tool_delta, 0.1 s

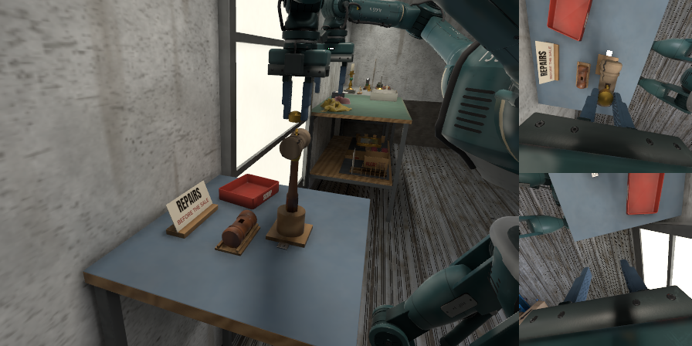R 198 85 914, 1 100 0, -93 1 35, 54. L 76 109 637, 0 100 0, 93 0 -37, 25. Base. Camera 390, 1 35 94, 100 -2 0

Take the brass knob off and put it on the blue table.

R501500500 L479480489500500500490
